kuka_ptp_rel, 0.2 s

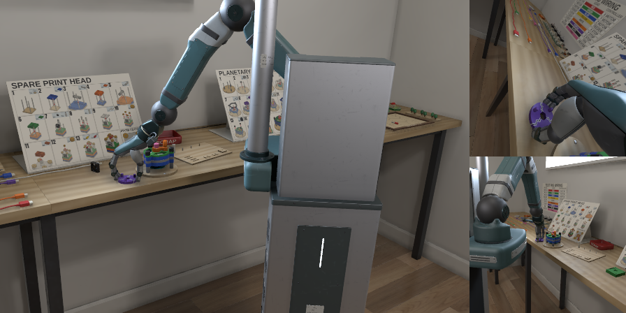R joints -81 39 112 -8 0, 135 557 15, 0 0 -100, 16 99 0, 50, tips 15 15 124, 24 81 126, 6 79 125. Torso joints 609. Base. Camera -1191 221 558, 94 1 -33, 2 -100 4

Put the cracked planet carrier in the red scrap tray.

PTP_REL {A1 0.01, A2 -2.42, A3 0.33, A4 2.07, A5 -0.01}
GRIP(35.0)
SET_thumb({thumb_x 0.5, thumb_y 0.9, thumb_z -0.2})
